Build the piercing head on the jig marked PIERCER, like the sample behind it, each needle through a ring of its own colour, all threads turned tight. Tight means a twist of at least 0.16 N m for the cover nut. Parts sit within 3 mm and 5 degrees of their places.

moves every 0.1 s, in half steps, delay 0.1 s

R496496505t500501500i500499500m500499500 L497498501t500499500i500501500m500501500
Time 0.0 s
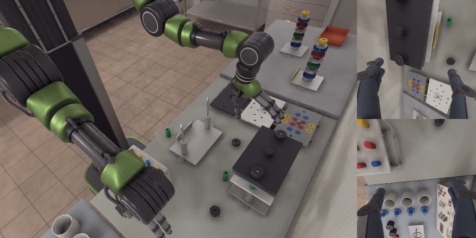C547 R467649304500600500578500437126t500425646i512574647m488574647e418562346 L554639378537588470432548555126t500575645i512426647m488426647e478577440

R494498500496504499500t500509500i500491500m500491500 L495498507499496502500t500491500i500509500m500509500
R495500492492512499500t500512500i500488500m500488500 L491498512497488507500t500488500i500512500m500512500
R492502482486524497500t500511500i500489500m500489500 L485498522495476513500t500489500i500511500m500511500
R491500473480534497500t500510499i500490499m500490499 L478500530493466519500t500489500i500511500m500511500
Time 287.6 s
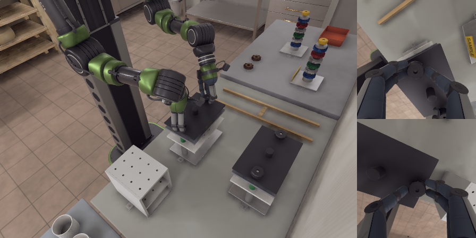C547 R491649385500600500483500401035t500473645i512526646m488526647e415594415 L517649417500600500531500405034t500526645i512474646m488475646e467597508

Rm500501500 Lt500502501
Rt500505500i500496501m500495500 Lt500497501i500505500m500504501
R499500502500502500500 L497500501500502500500i500505500m500505500
R499500502500516500500i500496500 L497500501500516500500t500499500i500501500m500501500
R499500502500556500500t500504499m500497499 L497500503500556500500t500492497i500506498m500506498
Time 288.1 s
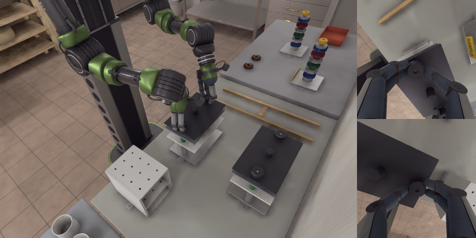C547 R491649385500600500483500402030t500476646i512523647m488523647e415594415 L517649417500600500531500405031t500524646i512477647m488477647e467597508

R500500500500596500500t500511496i500493497m500492497 L497500501500596500500t500486495i500511497m500511497
R500500500502628501500t500516494i500489496m500488496 L497500501500628500500t500482494i500514496m500514496
R500500500503644499500i500490497 L497498501498644499500t500479492i500514495m500515495
R498498499501652498500t500516494i500489497m500488496 L497498501498652499500t500480492m500514495
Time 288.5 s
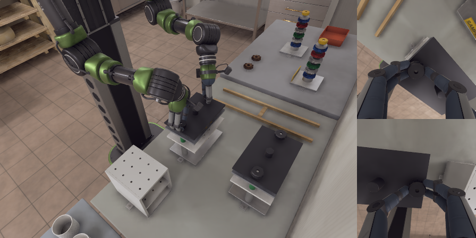C547 R491649385499600500438500421027t500478645i512522646m488522646e408596420 L517649418500600501483501401026t500523645i512479646m488480646e471597504

R498498499501654498500t500517494i500488497m500487496 L497498501497654501500t500481493i500512496m500513496
R497498501501652498500 L497498501497654501500t500482493m500512496
R497498501500642496500t500513495i500491497m500490497 L497496501497644501500t500487495i500509497m500509497
R499498502500602496500t500505499i500497499m500497499 L497496501499606502500t500495499i500503499m500503499
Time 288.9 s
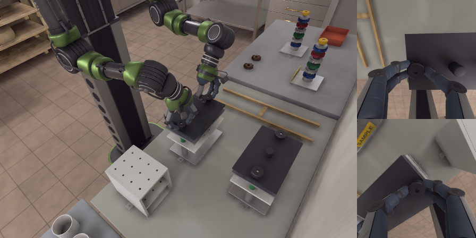C547 R491649384499600501402499481027t500478645i512521646m488521646e401597425 L517649418502600500423501436026t500523644i512479646m488480646e477595498

R499498502500550496500t500499500i500501500m500501500 L500496500499554502500t500501500i500501500m500499500
R499498502499480497500t500499500i500503500m500502500 L501496496499482502500t500502500i500500499m500497500
R498498499498422499500t500498500i500502500m500503500 L501498498502422501500t500503500i500499500m500497500
R497498501497380501500 L498498499502378501500
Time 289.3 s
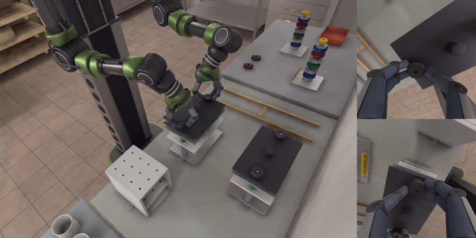C547 R491649385501600501402501519031t500475645i512524646m488523646e397598428 L517649418500600499404500471030t500524645i512477646m488478646e481593492

R499498502498358499500m500502500 L497498501500358500500
R500498504499350497500 L497498501499350502500
R501496503501346498500t500500499 L499498502497348501500i500498500m500499500
R501496503501348498500 L498498499497348501500m500498500
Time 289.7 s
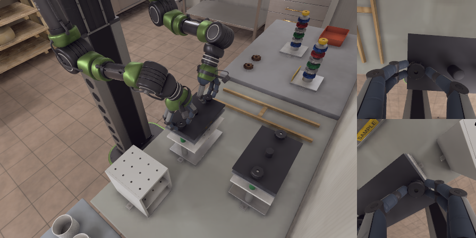C547 R490649385499600500417499445034t500474645i512525646m488525646e405597422 L517649418501600501453501412033t500526645i512476646m488476646e472596503

R500496500501352498500 L498498499496354499500
R499496502503386499500i500501500 L499496497496388499500
R499496502502430501500t500499501m500501500 L499496497494432498500
hold
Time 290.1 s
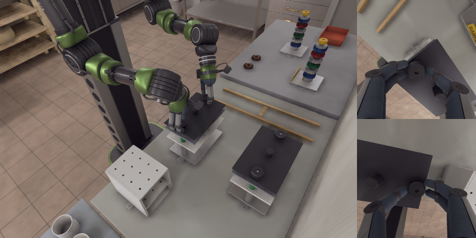C547 R491649385500600500475500403035t500474644i512525646m488525646e415594416 L517649418500600501524501403035t500527645i512474646m488474646e467597508

Ri500501500 Lt500501500i500499500
Lt500501501
Lm500499501
Rt500502500i500498500m500498500 Lt500499501i500501501m500501501
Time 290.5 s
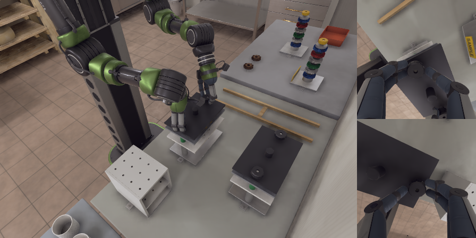C547 R491649385500600500483500401036t500473645i512526646m488526646e416594415 L517649417500600499532499405036t500527645i512474646m488474646e467597509

R499500502500502500500t500505500i500496500m500496500 L499500502502502501500t500495500i500504500m500504500
R499500502500504500500i500496500 L499500502502504501500t500495500i500504500m500505500
Rt500505500i500496500m500496500 Lt500494500i500505500m500505500
R497500501500506500500t500502499i500499500m500499500 L497498501500506500500t500499500i500505500m500505500
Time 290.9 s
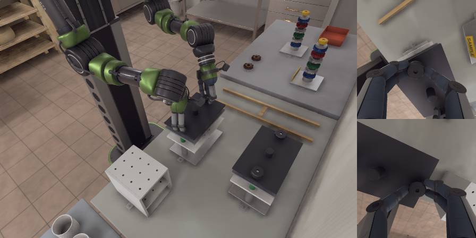C547 R491649385500600500482500402031t500476646i512524646m488524646e416594415 L517649417500600500531500405030t500524646i512476646m488477647e467597508

R497500501500536500500t500513495i500490497m500490497 L497498501500536500500t500496498i500502499m500503499
R500500500500578500500t500523490i500482494m500482494 L497500501500578500500t500485494i500510496m500511496
R500500500500616500500t500527487i500478492m500478492 L497500501501614498500t500475489i500517493m500517493
R500498500501632498500t500526488i500480492 L497498501499632497500t500471487i500520493m500520492
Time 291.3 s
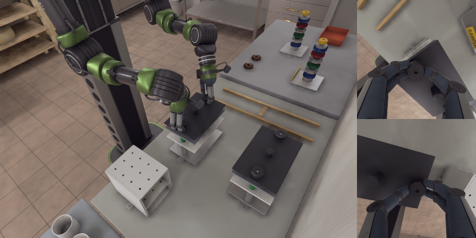C547 R491649385499600500453499412026t500478644i512520646m488522646e412595418 L517649417500600501501501400027t500523645i512478646m488480646e469597507

R497498501501608498500i500481493 L499496502496610499500i500521493
R497496503501570498500t500526488i500483493 L504496500496570499500i500522492m500515494
Ri500486494m500477491 L504496500
L506496500498514499500t500474488i500524491
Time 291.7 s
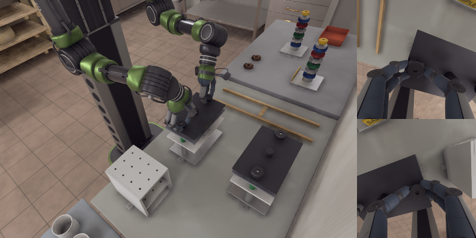C547 R492649384500600500419500441024t500479644i512516645m488524646e406597422 L516650418500600500456501410024t500520644i512476646m488482645e472597503

R492498510
hold
Rt500522491i500490496m500479492 Lt500478491i500522493m500513496
Rt500509497i500496498m500491497 Lt500491497i500509498m500505499
Rt500499500i500501500m500501500 Lt500501500i500499500m500499500
R492500510t500498500i500502500m500502500 Lt500502500i500498500m500498500
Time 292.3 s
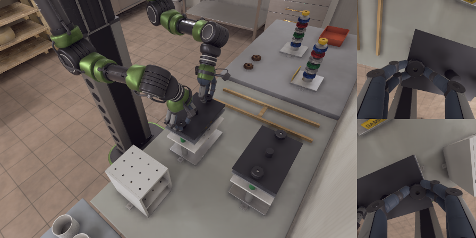C547 R492649384500600500418500442025t500479644i512516645m488524646e405597422 L516649418500600500454500411025t500520644i512476646m488482645e472596503

Rt500497500i500503500m500503500 L507498498t500502500i500497500m500497500
R495500509500502500500t500497500i500503500m500504500 Lt500503500i500496500m500498500
Rt500492500i500510500m500506500 Lt500508500i500494500m500491500
Rt500491501i500512500 Lt500510500i500496500m500490500
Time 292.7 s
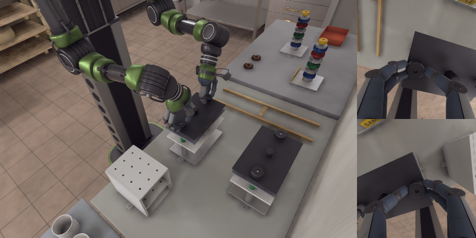C547 R491649385500600500418500443033t500474644i512522646m488527646e405597422 L516649418501600500454500411032t500524645i512473647m488477646e473596503

Rt500495501 Lt500507500m500490500
Ri500504501 Lt500503501i500499500m500496501
hold
hold
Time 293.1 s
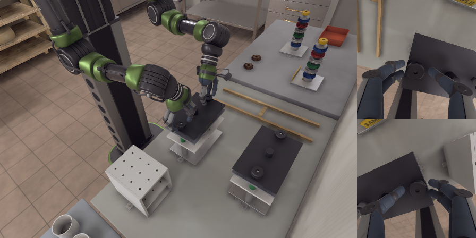C547 R491649385500600500417500444048t500468645i512533646m488532646e404597423 L517649417501600500454500411048t500533646i512469647m488467647e473596502

Ri500499500 Lm500501500
R499496502 L499496502
R499492502 L499492502
R498476499 L499476504
R493460497t500497500i500503500m500503500 L501460509t500502500i500497500m500498500
R478446485500498500500t500488500i500511500m500511500 L507446526t500510500i500489500m500490500
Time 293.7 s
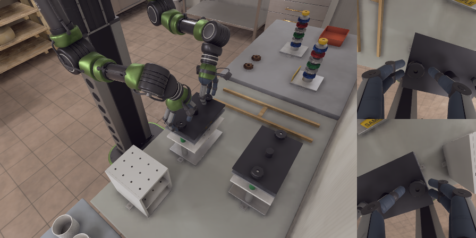C547 R491648385500600500417500444047t500468645i512532647m488532646e404597422 L517648417501600500454500411048t500533646i512469647m488468647e473596502

R458440469t500484500i500516500m500516500 L516440549500498500500t500516500i500484500m500484500
R437440452500496500500 L525442574500496500500
R422442441t500493500 L534446592
R416446434500496500500 L537448600500496500500
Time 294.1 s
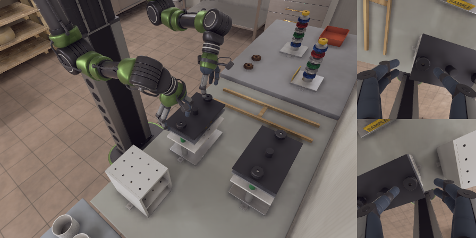C547 R485638380501600500418501442077t500453645i512546647m488546647e403597422 L520639425501600499455500411077t500548646i512454647m488454647e471597506

R414450433499496502500 L536452601502496501500
R426458442499496502500 L532458589502496501500
R440466454499496502500 L524468571502496501500
R460478470 L516480547
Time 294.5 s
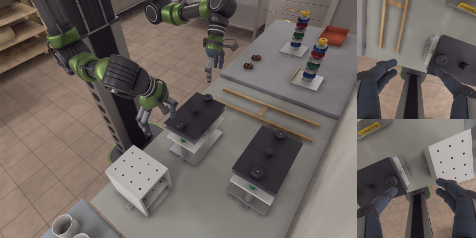C547 R473632371501600500419501441079t500451645i512548647m488548646e401597421 L525632438500600499456500410080t500549646i512453647m488452647e469597510

hold
L502494511
hold
hold
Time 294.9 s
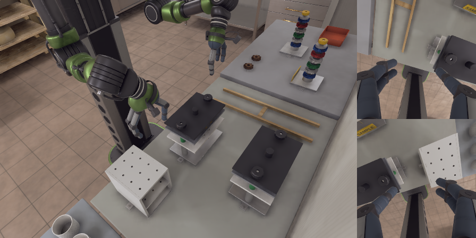C547 R469629367500600500420500440079t500451645i512548647m488548646e401597420 L527630444500600500457500410080t500549646i512452647m488452647e469597511

hold
hold
hold
hold
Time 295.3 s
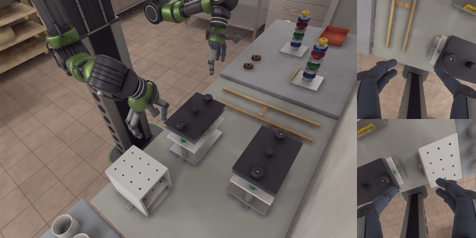C547 R469629367500600500420500440079t500451645i512548647m488548646e401597420 L527630444500600500457500410080t500549646i512452647m488452647e469597511

hold
hold
hold
hold
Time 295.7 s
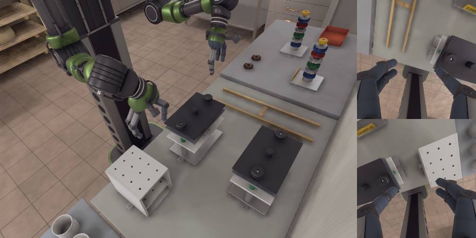C547 R469629367500600500420500440079t500451645i512548647m488548646e401597420 L527630444500600500457500410080t500549646i512452647m488452647e469597511

done
